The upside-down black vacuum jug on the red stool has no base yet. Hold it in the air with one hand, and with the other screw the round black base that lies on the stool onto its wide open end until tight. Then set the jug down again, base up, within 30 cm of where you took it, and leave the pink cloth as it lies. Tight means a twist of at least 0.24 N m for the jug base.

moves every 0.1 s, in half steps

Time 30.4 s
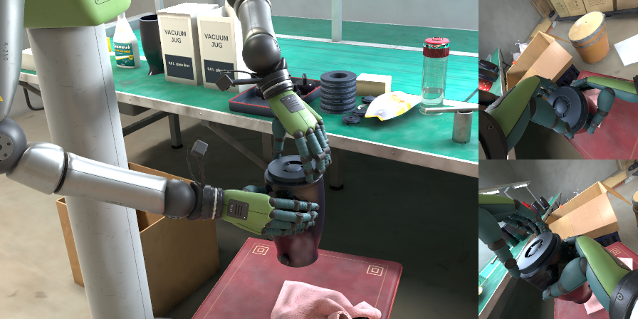C525 R512634502572528564567499426096t514487622i519610622m503610624r486607622l472600604e398578458 L517617502502600504451497587091t515510624i521403626m503404625r488409621l472407608e499549605

L496504501500578502500t498481503r500502500e551422491
Rt501529502r502488502 L498504502503572504500e543432479
L499504504503570504500
L499504504502566502500
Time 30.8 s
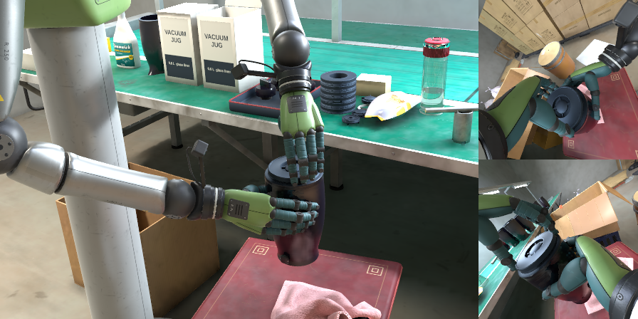C525 R512634502572528564567499426096t515487622i519610622m503610624r486606622l472600604e398578458 L517617502503600503503497600091t516509624i521403626m503404625r488409621l472407608e508535601

L499504504502564502500
L498504502504570501500t497481503i500514501e487526466
L498504502504584501500e482534451
L497506505504596501500e485520426
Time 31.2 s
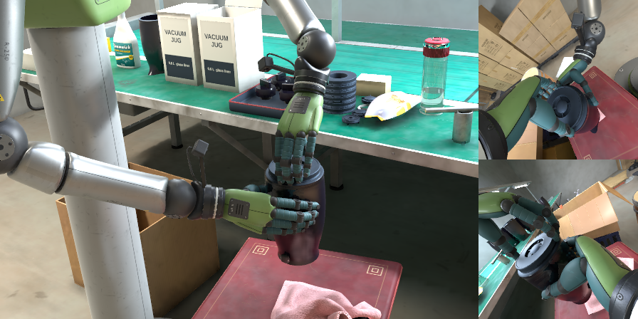C525 R512634502572528564567499426096t516487623i519610622m503609624r487606622l472600604e398578458 L517617502504600502553497584091t516509624i521402625m503403625r488409621l472407608e507538594

Rt498529502i501473506m501489501r502490503 L499506506504602501500e488500404
L499504506504598499500e487490397
L501504504504562499500
L501504504504524499500t496481503m503508501
